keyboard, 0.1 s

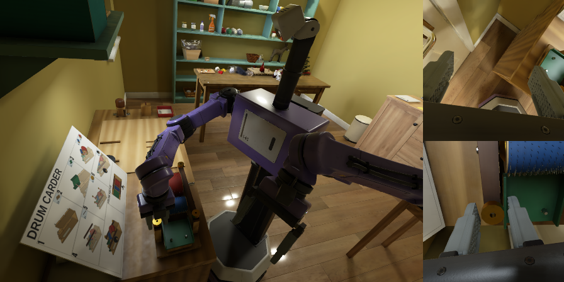R -94 589 370, 0 100 0, 90 0 44, 36. L 147 403 236, -37 87 -33, -67 0 74, 94. Base. Camera 698, 7 58 81, 99 -13 0

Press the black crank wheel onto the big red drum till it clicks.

R> a1 r12 w3
